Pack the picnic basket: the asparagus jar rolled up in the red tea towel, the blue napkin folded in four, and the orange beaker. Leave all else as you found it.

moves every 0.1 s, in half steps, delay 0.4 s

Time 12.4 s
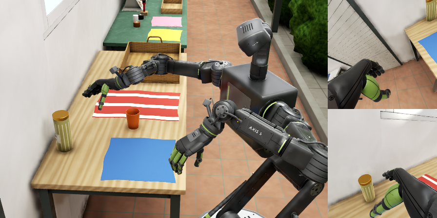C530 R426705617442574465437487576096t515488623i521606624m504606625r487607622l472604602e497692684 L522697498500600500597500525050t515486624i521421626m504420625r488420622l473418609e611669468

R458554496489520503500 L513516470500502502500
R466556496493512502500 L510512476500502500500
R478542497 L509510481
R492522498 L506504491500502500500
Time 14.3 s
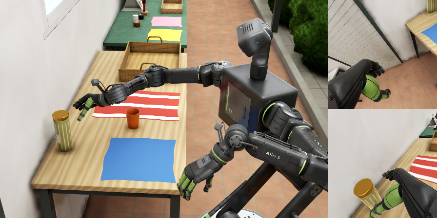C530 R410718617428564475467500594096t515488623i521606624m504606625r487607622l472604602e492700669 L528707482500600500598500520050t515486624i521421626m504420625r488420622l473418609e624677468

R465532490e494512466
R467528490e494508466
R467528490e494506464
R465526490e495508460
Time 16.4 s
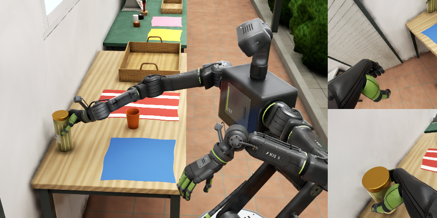C530 R392735611428564475467500594080t515499624i521594625m504596625r488596622l472597606e490704652 L528707482500600500598500520050t515486624i521421626m504420625r488420622l473418609e624677468

Rt500501500i500495500m500495500r500495500l500495500
Ri500495500m500495500r500495500l500497499
Rt500507500i500497500m500499500r500495500l500501500
Rt501524498i500490499m500496499
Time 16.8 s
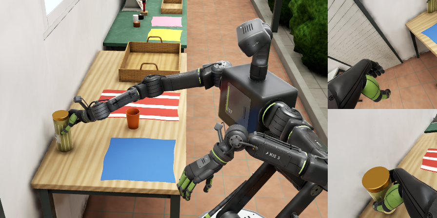C530 R392735610428564475467500594068t515505624i521587625m504589625r488589622l473585610e490704652 L528707482500600500598500520050t515486624i521421626m504420625r488420622l473418609e624677468

Rt502538494i500484499m500492499r500496500
Rt502541492i499481498m500490499r500495500
Rt502541491i499478497m500487498l500497500
hold
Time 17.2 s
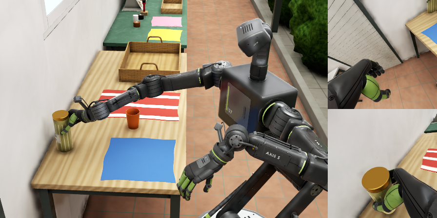C530 R392735611428564475467500594065t515506624i521585625m504587625r488584622l473583609e490704652 L528707482500600500598500520050t515486624i521421626m504420625r488420622l473418609e624677468

hold
Rr501494499
R501492502
R501472502
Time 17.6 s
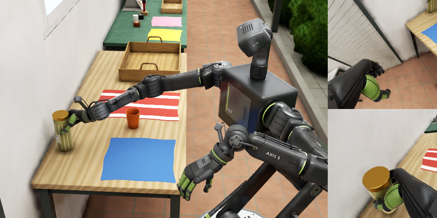C530 R392735610428564475467500594062t516509625i521585625m504587625r487585622l473582610e490704652 L528707482500600500598500520050t515486624i521421626m504420625r488420622l473418609e624677468

R501446502
R502420500
R509410496502496500500
R522422487510490494500e493462502
R531442475519486488500e495466495
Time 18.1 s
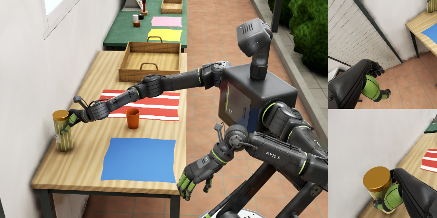C530 R391732611428565475467500594060t514510624i521584625m504587625r487585621l473581610e490702652 L528707482500600500598500520050t515486624i521421626m504420625r488420622l473418609e624677468

R538468464524482487500e496476491
R540486460526480486500e498484491
R542492463527478484500
R544494463528478484500
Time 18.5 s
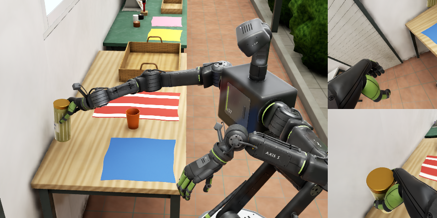C530 R393718609430566475464497593060t514510624i521583625m503587625r487585621l473581610e489697653 L528707482500600500598500520050t515486624i521421626m504420625r488420622l473418609e624677468

R542494463526480486500
R542494461526480486500
R543494459527478484500t505539490r501493500
R542494461528478484500
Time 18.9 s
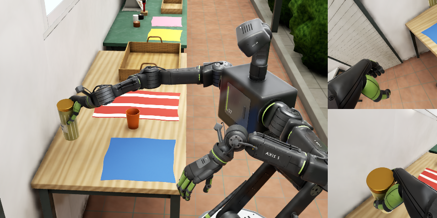C530 R402716601441578479450484585060t514510624i521583625m503587625r487585621l473581610e488693652 L528707482500600500598500520050t515486624i521421626m504420625r488420622l473418609e624677468

R542494461528478484500e500482475
R542496461527480484500e499482469
R542494461527480484500t500539490e501484469
R542496461528478484500e501488463
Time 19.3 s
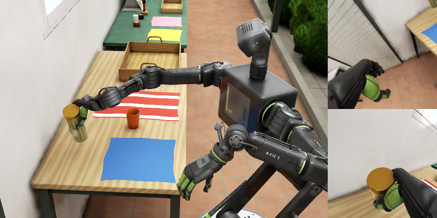C530 R411716593452587488435474572060t515510625i521583625m503586625r487585621l473581610e488691648 L528707482500600500598500520050t515486624i521421626m504420625r488420622l473418609e624677468

R542494461528478484500e502482466
R542496461527480484500
R542496461527480484500
R540496460527478484500t498539490
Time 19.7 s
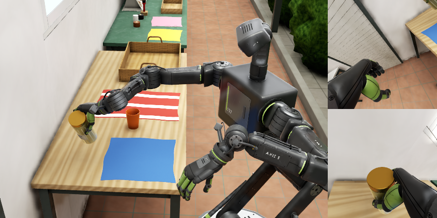C530 R420717585464593500422469554060t518510624i521583625m503586625r487584622l473581610e488688642 L528707482500600500598500520050t515486624i521421626m504420625r488420622l473418609e624677468

R540496460527478484500
R542496461528480486500
R544496461528480486500
R542496461527478484500
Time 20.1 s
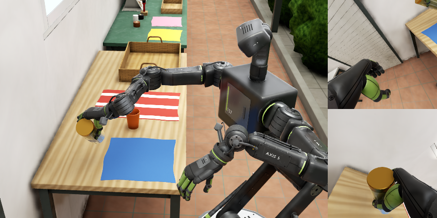C530 R430718576473595515411470534060t518509624i521583625m504586625r488584622l473581610e488685635 L528707482500600500598500520050t515486624i521421626m504420625r488420622l473418609e624677468

R542496461527478484500e516482452
R542498461528480486500t497539490m501488498
R542498461528480486500
R544500461528478484500
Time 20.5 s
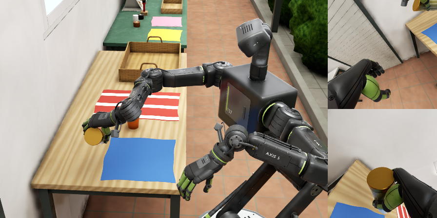C530 R439718568480593531404474514060t517509624i521583625m504586625r488584622l473581610e490683625 L528707482500600500598500520050t515486624i521421626m504420625r488420622l473418609e624677468

R544498461527480484500
R542498463526480486500
R534496471521484489500
R526496479516488492500
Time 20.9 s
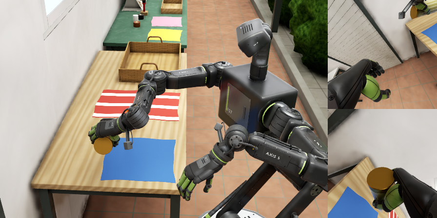C530 R448719560484587547401485494060t517509624i521583625m504586625r488584622l473581610e494681615 L528707482500600500598500520050t515486624i521421626m504420625r488420622l473418609e624677468

R514496491
hold
hold
hold
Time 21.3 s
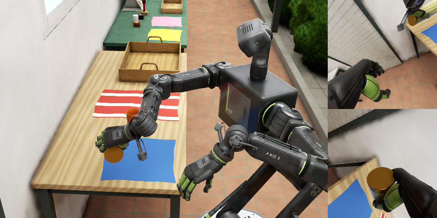C530 R456719552485578560402497478060t516509624i521583625m504586625r488584622l473581610e499680605 L528707482500600500598500520050t515486624i521421626m504420625r488420622l473418609e624677468

hold
hold
Rt497539491
hold
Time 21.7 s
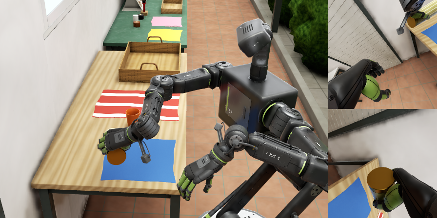C530 R458720551484577562403500476060t516509624i521583625m504586625r488584622l473581610e500680603 L528707482500600500598500520050t515486624i521421626m504420625r488420622l473418609e623677468

hold
B499498499
B496492495
R503492505 B491483489
B487474482
B482465477
B479458473
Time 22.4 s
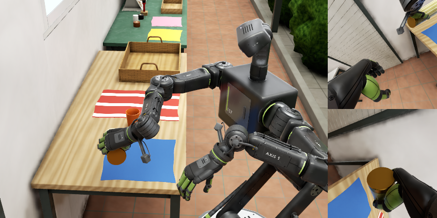C530 R458720551484577562403500476060t516509624i521583625m504586625r488584622l473581610e500680604 L528707482500600500598500520050t515486624i521421626m504420625r488420622l473418609e623677468

B475452469
R504494501 B473447465
B470443462
B469441461
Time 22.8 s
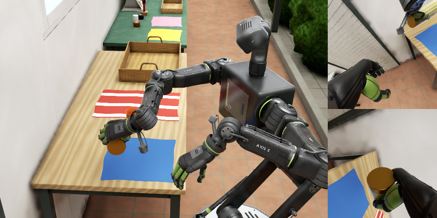C530 R456720570488577563402500481060t516509624i521583625m504586625r488584622l473581610e501680621 L523707497500600501599500515050t515486624i521421626m504420625r488420622l473418609e617677479

B468440460
Rt496539490 B468441461
B469442461
B471445464
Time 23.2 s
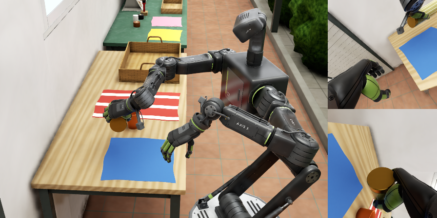C530 R456720610494577564400500491060t516509624i521583625m504586625r488584622l473581610e506680656 L515707531500600500600500505050t515486624i521421626m504420625r488420622l473418609e607677503

B473449466
B476455470
B480461474
B484468479
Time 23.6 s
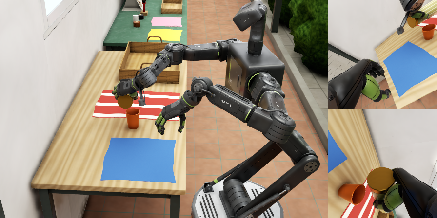C530 R461720657502577564400500503060t515509624i521583625m504586625r488585622l473581610e516680696 L510707571500600500600500493050t515486624i521421626m504420625r488420622l473418609e598677532

Rt499539491 B489477485
B493486490
hold
hold
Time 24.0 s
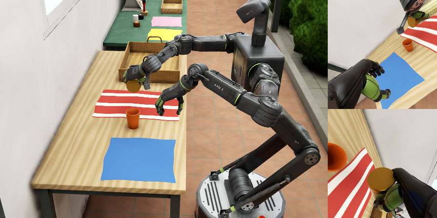C530 R469720692508577564401500512060t514510624i521583625m504586625r488585622l473581610e527680726 L510707603500600500599500484050t515486624i521421626m504420625r488420622l473418609e594677555

hold
hold
R505492505502500500500
hold
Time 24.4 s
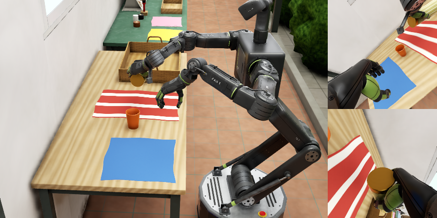C530 R472720705510577563401500516060t514510624i521583625m504586625r488585622l473581610e532680736 L510707614500600500598500480050t515486624i521421626m504420625r488420622l473418609e592677563

hold
hold
Rt500539491
hold
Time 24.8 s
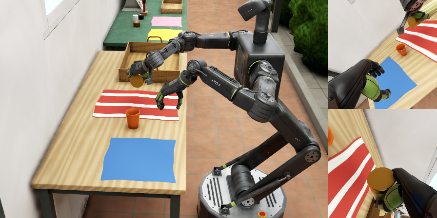C530 R472720703510576564401500515060t514509624i521583625m504586625r488585622l473581610e532680735 L510707612500600501598500480050t515486624i521421626m504420625r488420622l473418609e592677563

R503496503
R505514503
R505536505
R507560506
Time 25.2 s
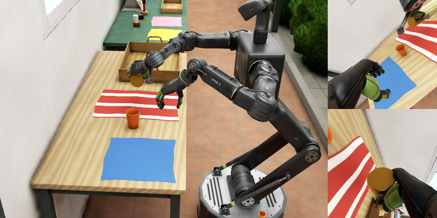C530 R472720704510576564401500515060t514509624i521583625m504586625r488585622l473581610e532680735 L510707613500600500598500480050t515486624i521421626m504420625r488420622l473418609e592677563

R508578508502502500500
R508584508
R509580506
R507566506e504534491
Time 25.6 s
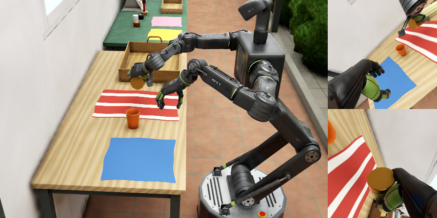C530 R472724704510576564401500515060t515509624i521583625m504586625r488585622l473581610e531683736 L510707613500600500598500480050t515486624i521421626m504420625r488420622l473418609e592677563

R505550503e505526489
R504534501500502500500e507520489
R504524501e505516489
R502520500
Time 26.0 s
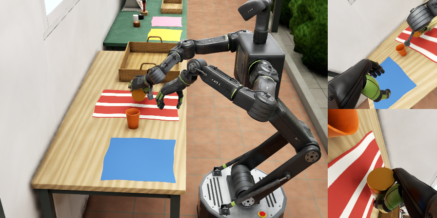C530 R474743705510576564401500516060t515509624i521583625m504586625r488585622l473581610e532694737 L510707613500600500598500480050t515486624i521421626m504420625r488420622l473418609e592677563

R502518500
R502510500
hold
R503498503t501539491
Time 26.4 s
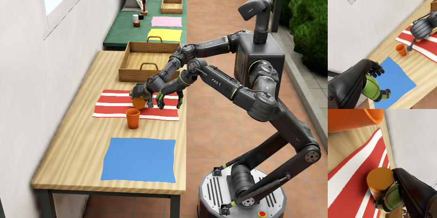C530 R474753706511576564401500517060t515509624i521583625m504586625r488585622l473581610e533699736 L510707613500600500598500480050t515486624i521421626m504420625r488420622l473418609e592677563

hold
hold
R503492503500496500500
R505490503500492500500
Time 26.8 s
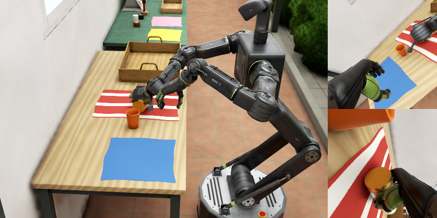C530 R474755705511576564401500517060t514509624i521583625m504586625r488585621l473581610e533700734 L510707613500600500598500480050t515486624i521421626m504420625r488420622l473418609e592677563

R506490501498488501500
R504494501498488501500
R504496501
R502498500500496500500
hold
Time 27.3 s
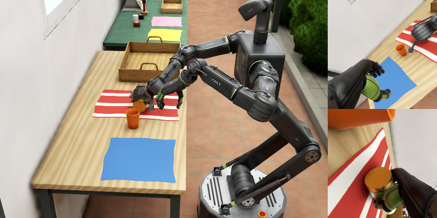C530 R474755706509575565401500514060t515509624i521583625m504586625r488585622l473581610e533700736 L510707613500600500598500480050t515486624i521421626m504420625r488420622l473418609e592677563

hold
R502496500
hold
R502500500496500501500t500530495i499485499m501491499r500495500
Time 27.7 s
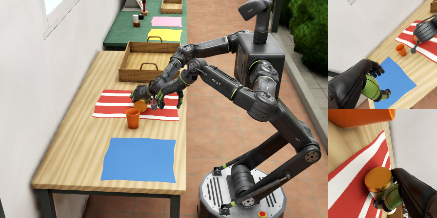C530 R474755706505575565400500508060t515509624i521583625m504586625r488585621l473581610e532700739 L510707613500600500598500480050t515486624i521421626m504420625r488420622l473418609e592677563

Rt500510500i500495500m500497500r500498500
Rt500499500i500501500m500501500r500501500l500501500
R501498502500500500500t500497500i500503500m500503500r500503500l500503500
Rt500496500i500505500m500505500r500506500l500506500
Rt500484499i500517500m500516500r500513500l500515496
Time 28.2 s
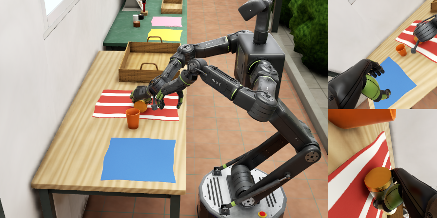C530 R474755705505576564400500508061t515509624i521584626m504586625r488585622l473581610e532700739 L510707613500600500598500480050t515486624i521421626m504420625r488420622l473418609e592677563

Rt500483499i500516500m500516500r500516500l500516495
Rt500489499m500508499r500510500
Rt500498500i500501500m500501500
Rt500502501
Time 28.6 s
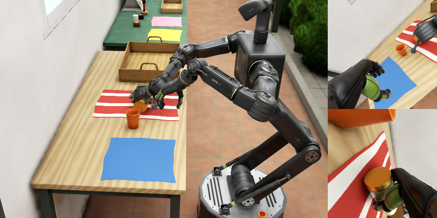C530 R474755705505576565400500508070t515504624i521588626m504591625r488590622l473587609e532700739 L510707613500600500598500480050t515486624i521421626m504420625r488420622l473418609e592677563

Rl499502499
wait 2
R504478501t500513501i500491500m500489500r500489500l500489504 L505508522
R504454501 L509518541
R501438502i500491499m500489499r500489500l500488503 L510530560500502500500
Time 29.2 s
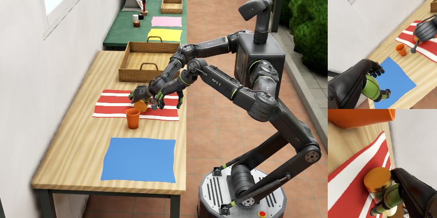C530 R474755705505576565400500508095t515491624i521602626m504602626r487602622l472600605e532700739 L510707613500600500598500480050t515486624i521421626m504420625r488420622l473418609e592677563

R503434505498500500500t500507499i500491499m500488499r500489500l500497500 L512536571
R514432510494498501500t500508499i500489500m500488500r500489500l499501499 L512540577
R528438519488496499500t500509499i500495500m500495500r500495500l499503498 L512540579
R547458534480494499500t500503500i500495500m500496500r500497500l499504498 L514540579500502500500e449494523
